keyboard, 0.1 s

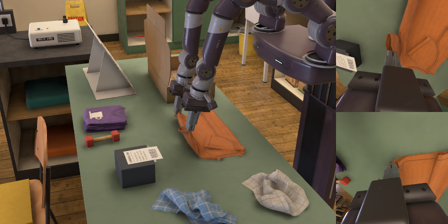R 32 773 1484, -20 98 -8, 94 21 26, 3. L 72 719 1258, -22 98 -1, 94 21 27, 2. Base. Camera 815, 0 47 89, 100 1 0

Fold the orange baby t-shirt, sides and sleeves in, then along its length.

R> d1 r1 j1 L> d6 r2 w2 j1
